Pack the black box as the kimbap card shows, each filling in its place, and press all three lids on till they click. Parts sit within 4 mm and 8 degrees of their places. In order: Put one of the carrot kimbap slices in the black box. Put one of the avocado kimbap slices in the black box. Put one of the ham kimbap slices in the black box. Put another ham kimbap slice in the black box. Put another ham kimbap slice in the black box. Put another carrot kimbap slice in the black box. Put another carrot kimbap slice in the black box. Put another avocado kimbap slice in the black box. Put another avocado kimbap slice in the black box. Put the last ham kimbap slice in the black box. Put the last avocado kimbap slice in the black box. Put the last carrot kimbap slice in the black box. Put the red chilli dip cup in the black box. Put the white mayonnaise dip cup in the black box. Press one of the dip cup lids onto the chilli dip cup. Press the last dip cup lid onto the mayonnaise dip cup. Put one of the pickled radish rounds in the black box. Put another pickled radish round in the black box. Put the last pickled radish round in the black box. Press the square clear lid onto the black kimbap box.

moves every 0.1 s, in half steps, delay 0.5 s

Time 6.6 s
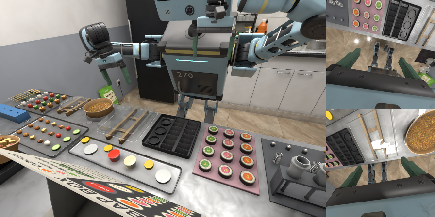C532 R446569415520598496412519544110e404540483 L542537396500600499409500540110e611507373

R502492497501500510500e508478491
R501494498500500507500e506484494
R501496498500498504500
R501498498501498503500
hold
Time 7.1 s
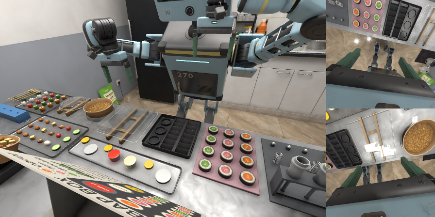C532 R447566412506600499409506541110e406532477 L542538396500600499409500540110e611507373

hold
R500516507500500500460 L505514487501500498460
R503536515500500500460 L512530472503500499460
R506560522500502500460 L517552455505500499460
R509572528500502500461 L522568439506500497464
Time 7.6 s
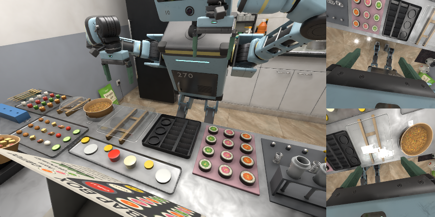C532 R448564412500600500408500540110e407528475 L542537396500600499409500540110e611507373

R505562526500500500500 L527578430509500496500e536558482
R505542519 L528578428509500496500e538554487
R504522509 L528578428506500497500e534554490
L527578430506500497500e528552491
L527578430506500497500e525548494
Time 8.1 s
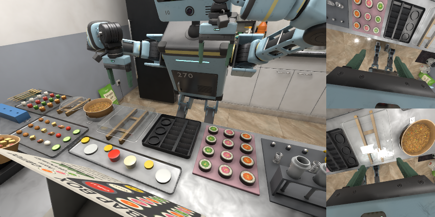C532 R449572415500600500408500540080e406532477 L544544390500600502409500541075e615513371

L527578430506500497500
L528578428508500495500
L528578428508500495500
L527578430506498497500
L527578430506498497500
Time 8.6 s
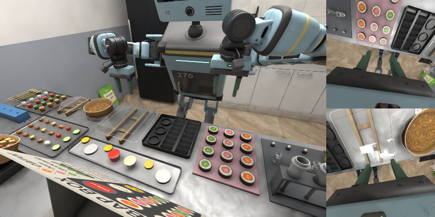C532 R450582419500600500408500540056e404537481 L552566371504599510409500541053e624528367

L526578432506500497500e490528494
L522574434506500497500
L519556448504500498500
L513538466
L506516482500500500500
